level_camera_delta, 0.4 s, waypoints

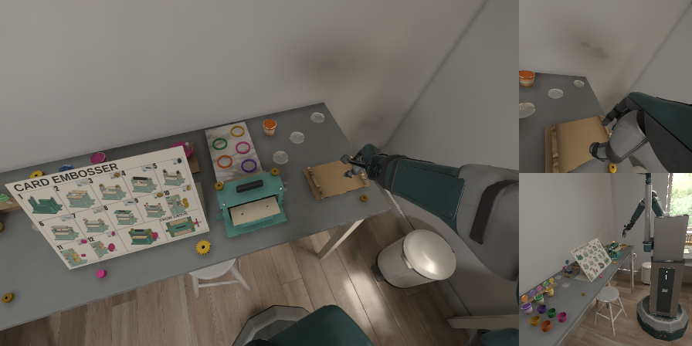R 272 600 393, -23 96 17, 53 -2 85, 22, tips 15 21 124, 15 73 125, 6 43 74. Base. Head 64 58. Camera 1618, 0 85 53, 100 0 0

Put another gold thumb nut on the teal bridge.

R595506476507535512501t500500500i500500500m500500499 B500500500 E500500
